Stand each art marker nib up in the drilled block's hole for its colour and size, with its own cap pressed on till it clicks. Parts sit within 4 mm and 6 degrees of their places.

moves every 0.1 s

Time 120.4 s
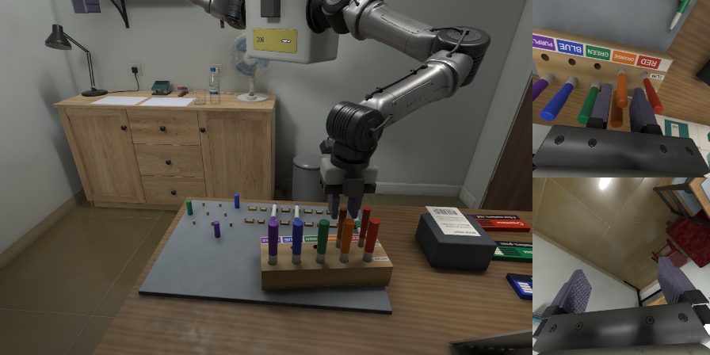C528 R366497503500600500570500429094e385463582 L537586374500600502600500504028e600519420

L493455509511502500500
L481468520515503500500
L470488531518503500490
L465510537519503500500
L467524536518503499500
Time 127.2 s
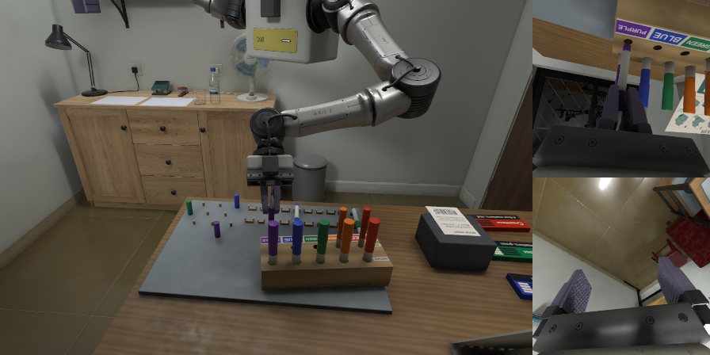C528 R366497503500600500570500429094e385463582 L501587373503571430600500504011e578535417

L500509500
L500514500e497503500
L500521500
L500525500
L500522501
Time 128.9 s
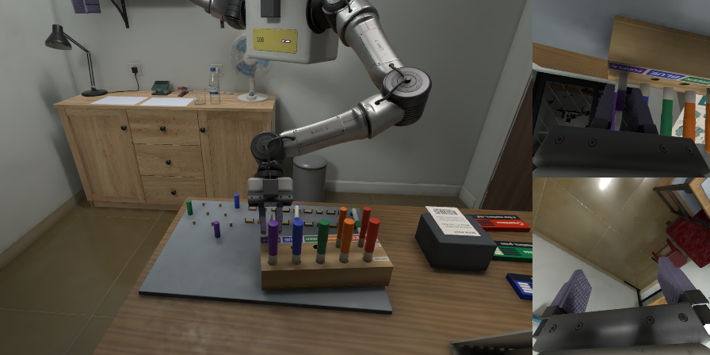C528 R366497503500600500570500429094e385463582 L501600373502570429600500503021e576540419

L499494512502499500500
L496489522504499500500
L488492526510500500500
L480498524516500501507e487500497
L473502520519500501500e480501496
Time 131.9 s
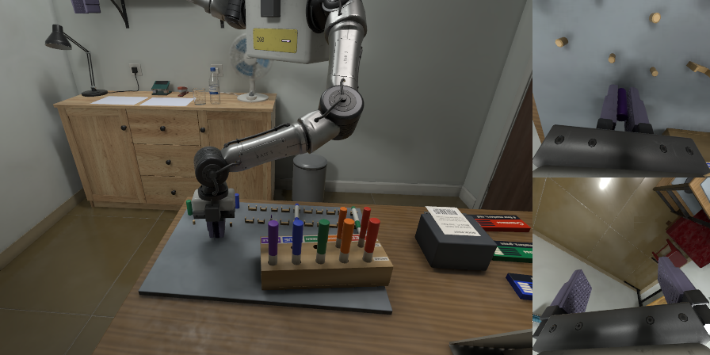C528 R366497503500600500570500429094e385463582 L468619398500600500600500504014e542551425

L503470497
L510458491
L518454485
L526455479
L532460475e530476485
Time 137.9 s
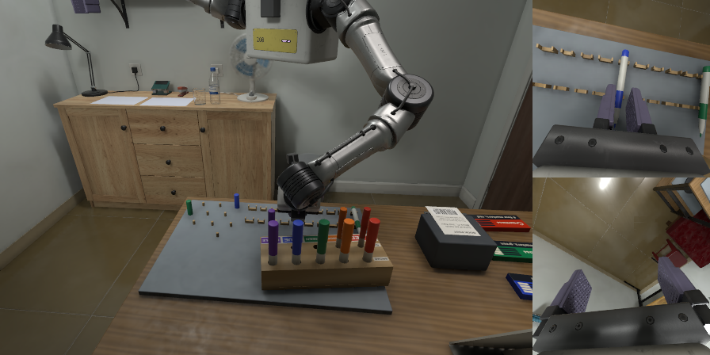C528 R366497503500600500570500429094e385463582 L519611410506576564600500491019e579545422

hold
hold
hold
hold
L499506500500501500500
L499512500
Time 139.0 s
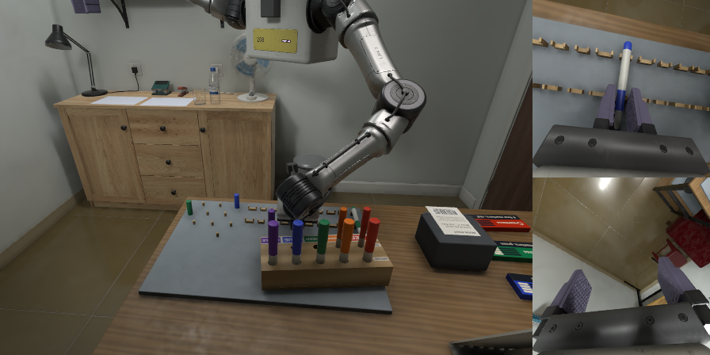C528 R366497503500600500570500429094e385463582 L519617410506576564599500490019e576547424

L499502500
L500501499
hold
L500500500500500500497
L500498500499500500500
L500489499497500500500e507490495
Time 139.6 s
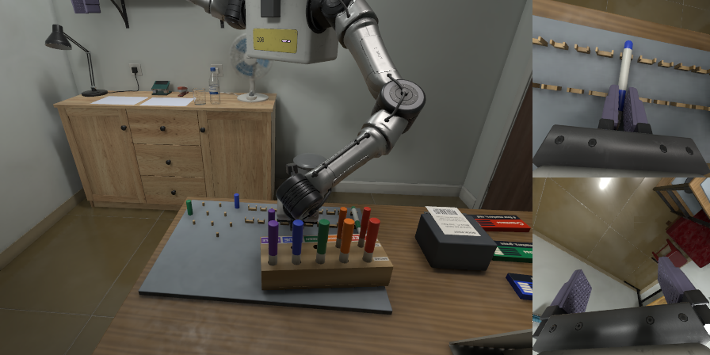C528 R366497503500600500570500429094e385463582 L519617410506577564599500490011e576547424

L499479497494500500500
L499478493488499500500
L499482490483498500500
L499485489481498500500
L498486488481499501500
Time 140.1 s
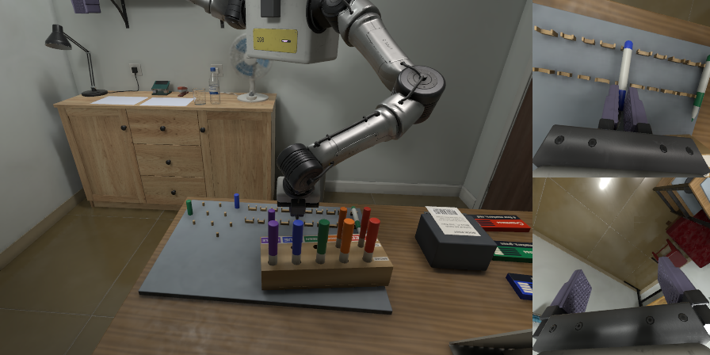C528 R366497503500600500570500429094e385463582 L518607406505590544600498492011e584539421

L498486486481499501500
L498486486480499501500
L498485486480499500500
L498485485481498500500
L497486484481498501500
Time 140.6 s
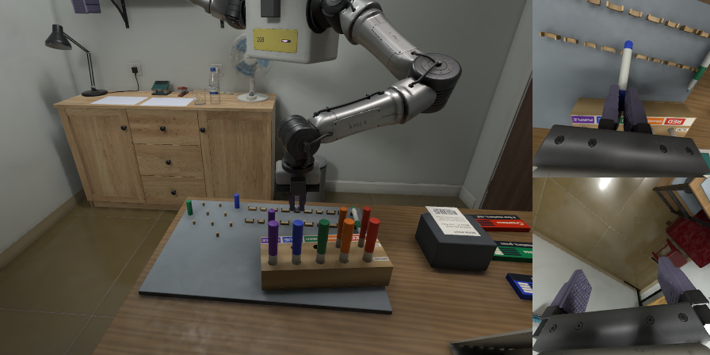C528 R366497503500600500570500429094e385463582 L517599398503600509600497495011e590533420

L498486484480499501500
L498486485480499500500
L498486484480499500500
L497486483481499501500
L498486483481498501500
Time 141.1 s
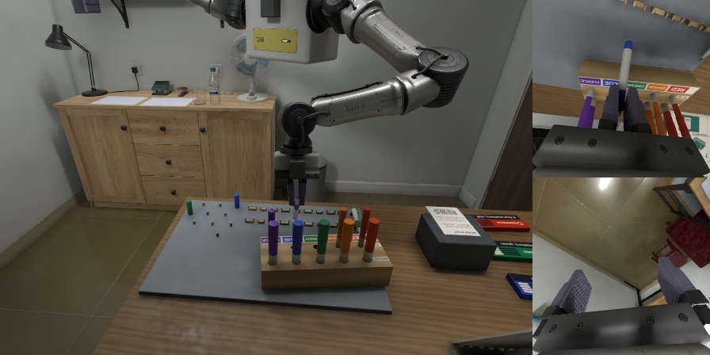C528 R366497503500600500570500429094e385463582 L515592389502596472600497498011e592530420

L498486484480498500500
L498486483480499500500
L497486483480499500500
L497487482480499500500
L497491481481499501500
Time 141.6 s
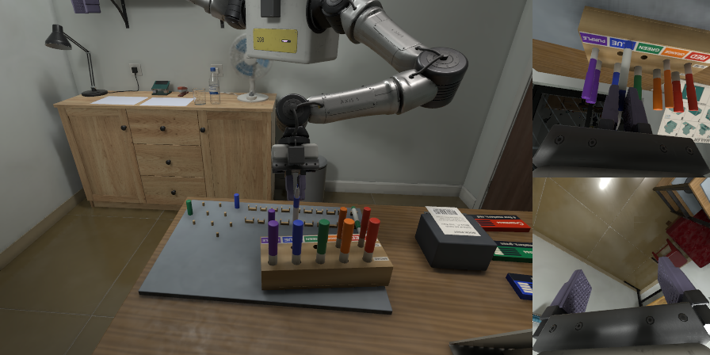C528 R366497503500600500570500429094e385463582 L514584380502580440600498502011e592530420

L497496481482498501500
L498506486486499500500
L499514492491500500500
L500512497496500500500
hold
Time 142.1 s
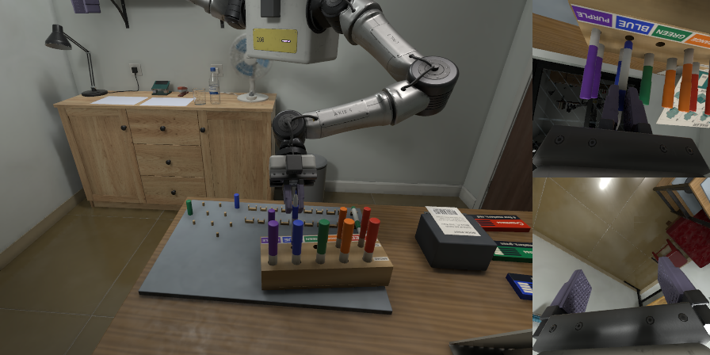C528 R366497504500600500570500429094e385463582 L513587374503565424600500504011e590535421

hold
hold
L500502500
L500505499499500501500
L500509499
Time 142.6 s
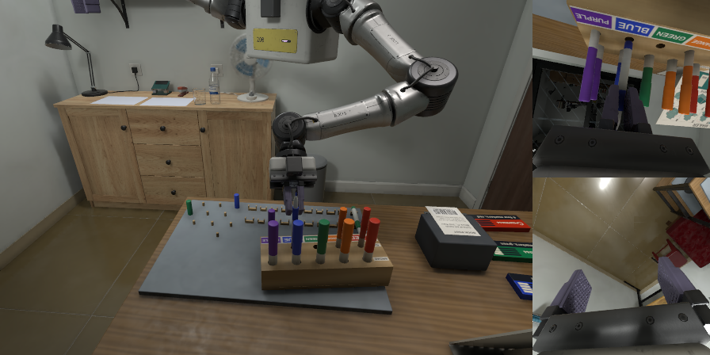C528 R366497503500600500570500429094e385463582 L513588373502564423600501504011e590535421

L500514500
L500521500e495506501
L500526500
L500521500
L500514501
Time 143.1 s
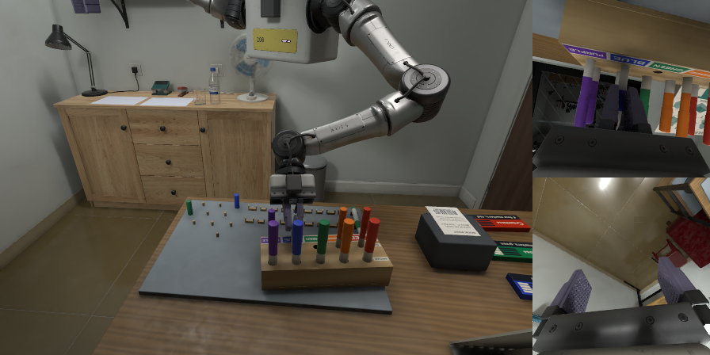C528 R366497503500600500570500429094e385463582 L513599373502564423600501504011e587540422

L500506500
hold
L500500500
hold
L500500500500500500510
hold
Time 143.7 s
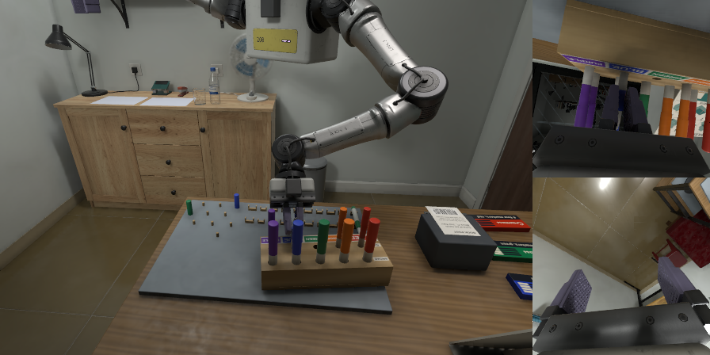C528 R366497503500600500570500429094e385463582 L513600373502564423600501504011e587540423

hold
hold
hold
hold
L500499502
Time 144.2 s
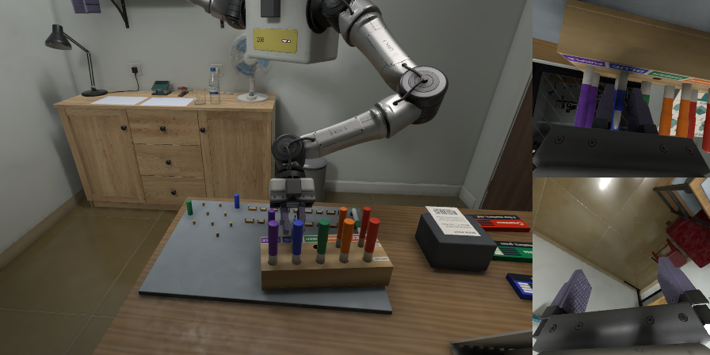C528 R366497503500600500570500429094e385463582 L513600373502564423600501504021e587540423

L499494512501500500500
L497490524503500500500
L490492533509500500500
L482497538515500500500
L476501540518500501500e485507498
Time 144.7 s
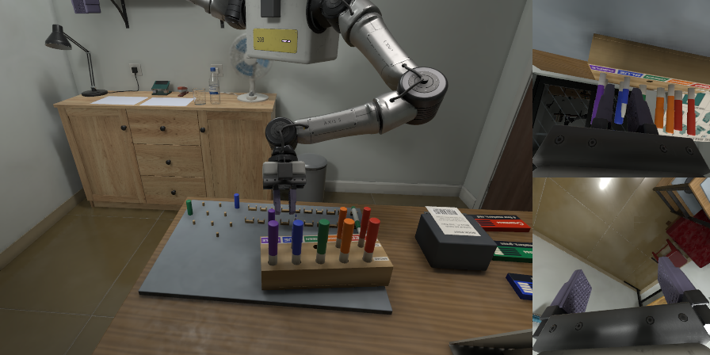C528 R366497503500600500570500429094e385463582 L508597389502575434600500504021e587541423

L474504539519500501507e482508498
L474506537519500501500
L473507537519500501500
L473508537519500500500
L473508537519500500500
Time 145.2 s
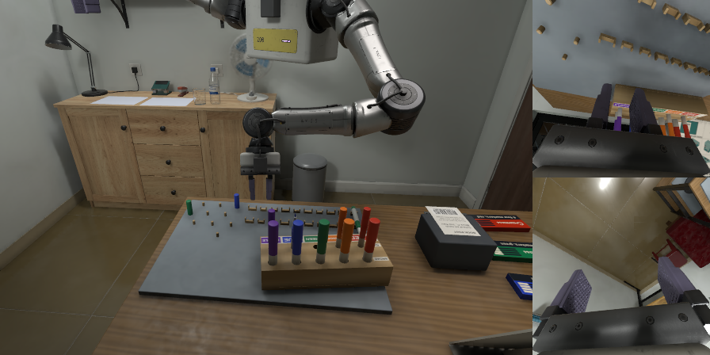C528 R366497503500600500570500429094e385463582 L494600409501593464600500504028e576547423

L473508536519500501500
L473509536519500501500e475513505
L473510536518500501500e475513506
L474511534517500501500e476514508
L480515526512500501500
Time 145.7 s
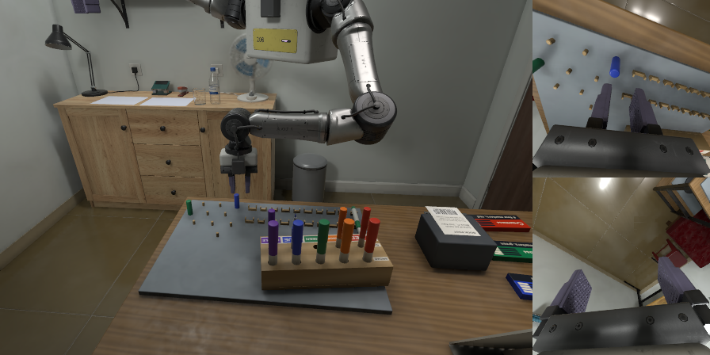C528 R366497503500600500570500429094e385463582 L480606428500600497600500504028e563555427

L487516517506500500500
L494511509
L498504502501500500500
L500500499
hold
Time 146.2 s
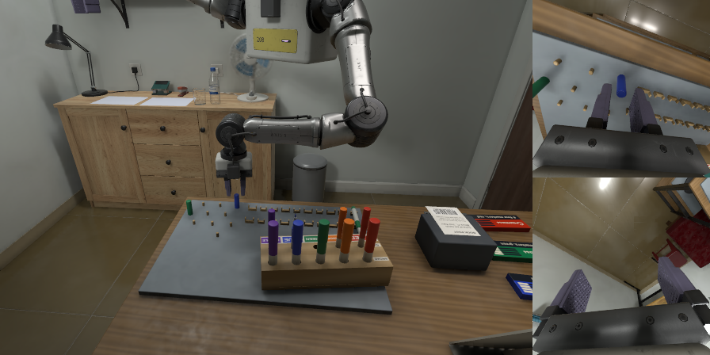C528 R366497503500600500570500429094e385463582 L477610431500600500600500504028e559558429

hold
hold
L500509500
L500518500500500501500
L500522501
L500520501500500500480
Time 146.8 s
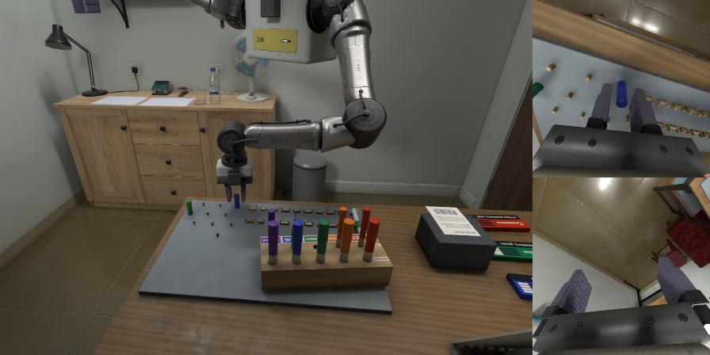C528 R366497503500600500570500429094e385463582 L477616431500600501600500504028e559560431

L500513500
L500507500
hold
hold
hold
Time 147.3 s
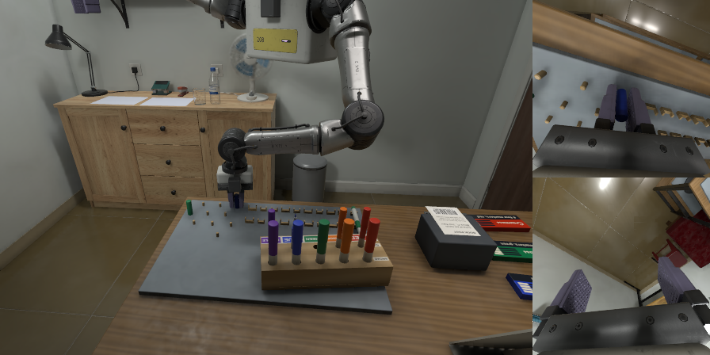C528 R366497503500600500570500429094e385463582 L477620431500600500600500504014e558561432

L500498500
L501486499
L502472496
L508462485
L515458474
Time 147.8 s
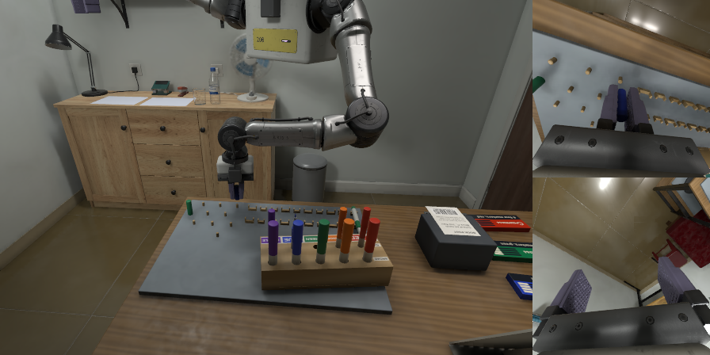C528 R366497504500600500570500429094e385463582 L479609429500600500600500504014e561558429

L522461465e521474481
L525468461e523473482
L526473458
L526476457
L527478456
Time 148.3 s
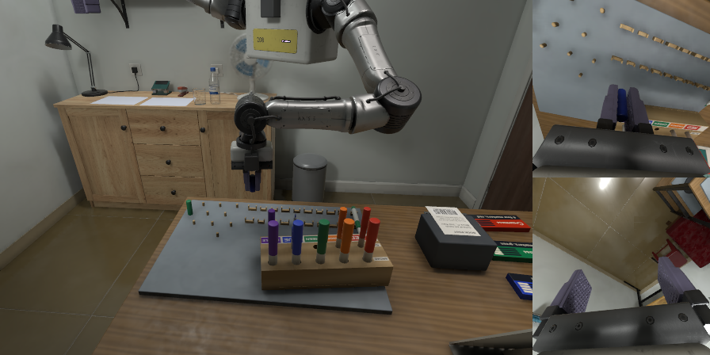C528 R366497503500600500570500429094e385463582 L492592408500600500600500504014e573544421

L527480455
L528482454
L528484454
L529486454
L527489456
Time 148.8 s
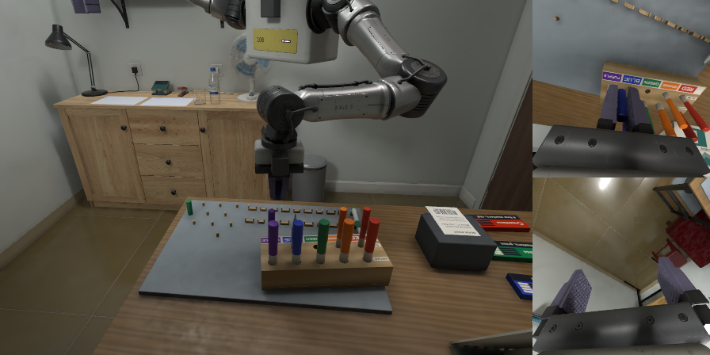C528 R366497503500600500570500429094e385463582 L506583383500600501600500504014e581534417

L522498465
L514505477
L507506489
hold
hold
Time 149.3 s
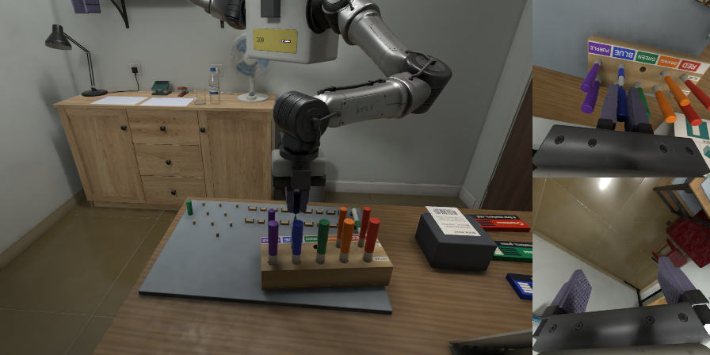C528 R366497503500600500570500429094e385463582 L513583372500600500600500504014e582532417

hold
L500504500
L499508500
L499513500
L500517500
